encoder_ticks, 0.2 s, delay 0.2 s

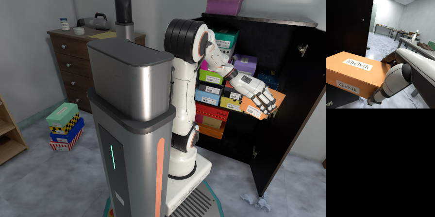R joints -13 -13 132 -85 83 115, 500 -117 770, 39 -25 -89, -5 -97 26, 125, tips 20 -6 178, 30 145 178, 6 135 180, -18 137 173, -39 138 150. Torso joints 176. Base. Camera -384 -315 1227, 61 57 -55, 70 -71 4
1900,1894,3547,1076,2987,3354,125,20,-6,178,30,145,178,6,135,180,-18,137,173,-39,138,150,176,0,0,2048

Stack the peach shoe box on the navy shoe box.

2024,1866,3485,1151,2718,3206,111,22,25,182,28,120,183,8,119,179,-18,134,173,-39,138,150,176,0,0,2048
